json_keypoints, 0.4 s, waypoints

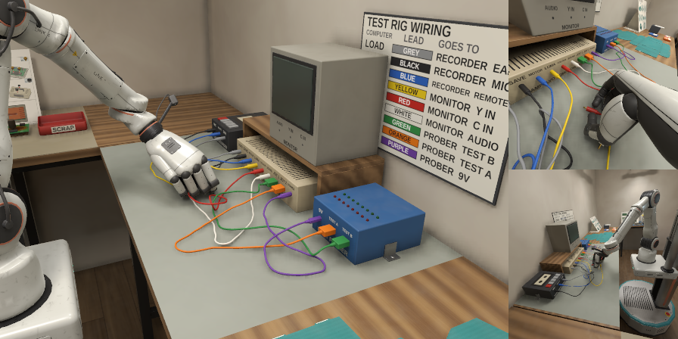R 538 214 -2, 38 14 -91, 32 -95 -1, 5, tips 24 47 154, 26 86 156, 9 62 106, -14 57 94, -30 56 84. Base. Camera 213 -801 519, 39 83 -40, 91 -42 0
{"arm": {"points": [492.4, 197.7, 107.3, 534.2, 226.4, -2.2, 542.4, 202.3, -2.4], "thumb": [24.2, 47.1, 154.1], "index": [25.5, 85.7, 156.3], "middle": [9.2, 62.1, 105.7], "ring": [-14.0, 57.0, 93.7], "little": [-30.1, 55.9, 84.5]}, "base": [0.0, 0.0, 0.000]}

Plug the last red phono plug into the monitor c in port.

{"arm": {"points": [492.3, 197.8, 106.0, 534.8, 223.8, -3.7, 541.2, 204.9, -3.8], "thumb": [24.5, 53.6, 154.0], "index": [26.6, 79.0, 156.3], "middle": [9.2, 62.2, 105.7], "ring": [-14.1, 57.6, 93.8], "little": [-30.6, 55.9, 83.9]}, "base": [0.1, 0.0, 0.000]}
